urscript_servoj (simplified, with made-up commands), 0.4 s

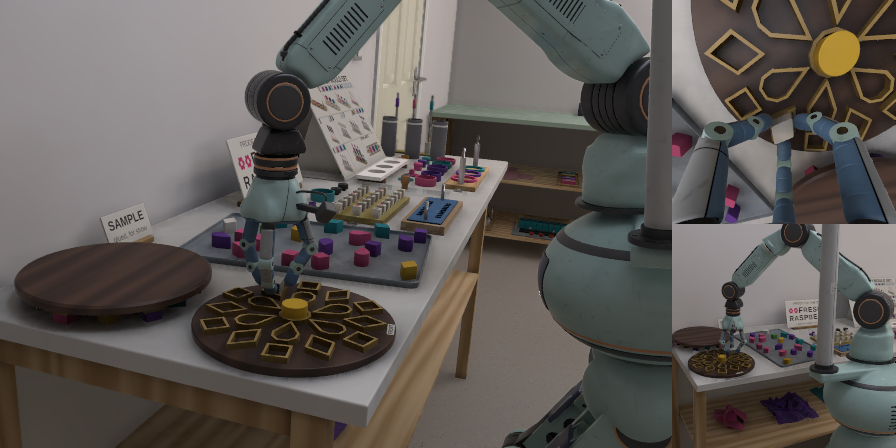R joints -42 43 91 -8 41 -1, 389 372 36, -1 -1 -100, 65 76 -1, 29, tips 0 -24 147, 19 10 147, -19 11 147. Torso joints 280. Base. Camera -58 1112 365, 41 -87 -27, -89 -44 5
servoj([-0.7339, 0.7468, 1.5930, -0.1359, 0.7162, -0.0239])
rq_move(203)
set_thumb([0.000, -0.024, 0.147])
set_index([0.019, 0.010, 0.147])
set_middle([-0.019, 0.011, 0.147])
set_torso([0.280])
set_base([0.000, 0.000, 0.0000])

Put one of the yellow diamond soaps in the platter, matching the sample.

servoj([-0.7345, 0.7397, 1.5941, -0.1351, 0.7221, -0.0245])
rq_move(196)
set_thumb([0.000, -0.025, 0.147])
set_index([0.021, 0.012, 0.147])
set_middle([-0.021, 0.012, 0.147])
set_base([0.000, 0.000, -0.0001])
